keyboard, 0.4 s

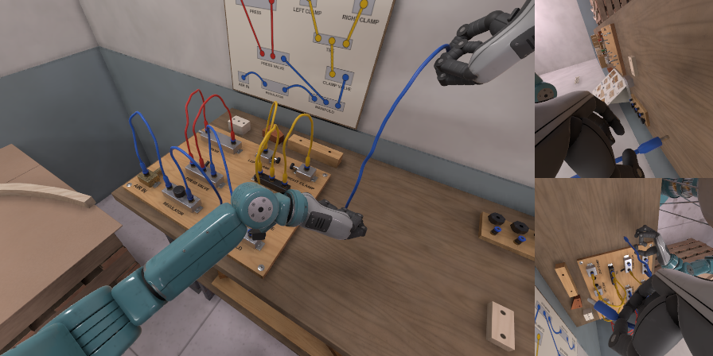R 269 147 414, -28 31 91, -46 79 -41, 0, tips 19 38 107, 19 53 108, 7 45 63. L 164 436 323, 56 47 68, -78 3 63, 13, tips 18 -27 106, 18 -67 108, 6 -43 74. Base. Head -7 46. Camera 585, 0 72 70, 100 0 0

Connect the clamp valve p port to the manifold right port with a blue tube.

L> d8 f5 w13 k1 j1 x5 thumb 0 -3 -1 index 0 2 -1
